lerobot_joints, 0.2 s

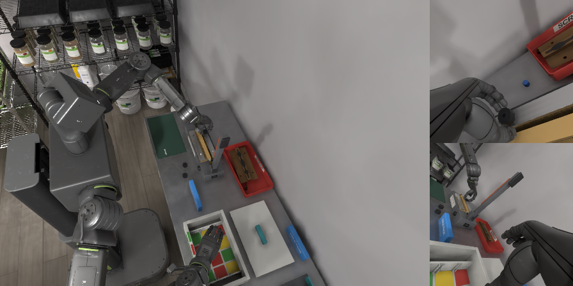R joints 119 118 -121 125 124 -47 -56, 365 -339 1042, 31 33 -89, 61 65 45, 81, tips 13 -11 103, 18 89 104, 3 89 105, -11 90 102, -24 88 86. L joints 99 46 -121 108 47 -62 96, 550 209 935, -1 -1 -100, -96 -27 1, 31, tips 12 -17 105, 20 -61 105, 5 -61 105, -9 -34 55, -18 -33 50. Torso joints 758. Base. Camera 232 -575 1978, 26 54 -80, 93 -35 7
{"right_j1.pos": 118.7, "right_j2.pos": 118.5, "right_j3.pos": -120.8, "right_j4.pos": 125.3, "right_j5.pos": 124.3, "right_j6.pos": -46.5, "right_j7.pos": -55.9, "right_grip.pos": 100, "right_thumb_x.pos": 13.0, "right_thumb_y.pos": -10.7, "right_thumb_z.pos": 103.2, "right_index_x.pos": 18.2, "right_index_y.pos": 89.4, "right_index_z.pos": 104.1, "right_middle_x.pos": 3.1, "right_middle_y.pos": 89.2, "right_middle_z.pos": 105.4, "right_ring_x.pos": -10.8, "right_ring_y.pos": 90.3, "right_ring_z.pos": 102.1, "right_little_x.pos": -23.6, "right_little_y.pos": 87.6, "right_little_z.pos": 85.9, "left_j1.pos": 98.8, "left_j2.pos": 45.9, "left_j3.pos": -121.0, "left_j4.pos": 108.2, "left_j5.pos": 47.3, "left_j6.pos": -61.7, "left_j7.pos": 95.7, "left_grip.pos": 39, "left_thumb_x.pos": 12.0, "left_thumb_y.pos": -17.5, "left_thumb_z.pos": 104.5, "left_index_x.pos": 19.7, "left_index_y.pos": -61.3, "left_index_z.pos": 105.1, "left_middle_x.pos": 5.5, "left_middle_y.pos": -61.1, "left_middle_z.pos": 105.2, "left_ring_x.pos": -8.6, "left_ring_y.pos": -33.8, "left_ring_z.pos": 55.4, "left_little_x.pos": -18.1, "left_little_y.pos": -32.7, "left_little_z.pos": 49.8, "t1.pos": 758.4, "forward.pos": 0.0, "left.pos": 0.0, "turn_left.pos": 0.0}

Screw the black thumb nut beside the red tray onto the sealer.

{"right_j1.pos": 118.7, "right_j2.pos": 118.3, "right_j3.pos": -120.7, "right_j4.pos": 125.2, "right_j5.pos": 124.4, "right_j6.pos": -46.6, "right_j7.pos": -55.8, "right_grip.pos": 100, "right_thumb_x.pos": 13.1, "right_thumb_y.pos": -10.3, "right_thumb_z.pos": 103.6, "right_index_x.pos": 18.1, "right_index_y.pos": 89.4, "right_index_z.pos": 104.1, "right_middle_x.pos": 3.2, "right_middle_y.pos": 89.4, "right_middle_z.pos": 105.4, "right_ring_x.pos": -10.8, "right_ring_y.pos": 90.4, "right_ring_z.pos": 102.1, "right_little_x.pos": -23.5, "right_little_y.pos": 87.8, "right_little_z.pos": 86.0, "left_j1.pos": 100.1, "left_j2.pos": 32.3, "left_j3.pos": -123.5, "left_j4.pos": 99.3, "left_j5.pos": 62.0, "left_j6.pos": -81.7, "left_j7.pos": 128.0, "left_grip.pos": 42, "left_thumb_x.pos": 14.6, "left_thumb_y.pos": -14.4, "left_thumb_z.pos": 104.2, "left_index_x.pos": 19.7, "left_index_y.pos": -61.4, "left_index_z.pos": 105.0, "left_middle_x.pos": 5.5, "left_middle_y.pos": -61.1, "left_middle_z.pos": 105.3, "left_ring_x.pos": -8.6, "left_ring_y.pos": -33.8, "left_ring_z.pos": 55.6, "left_little_x.pos": -17.5, "left_little_y.pos": -32.8, "left_little_z.pos": 49.2, "t1.pos": 757.2, "forward.pos": 0.0, "left.pos": 0.0, "turn_left.pos": 0.0}
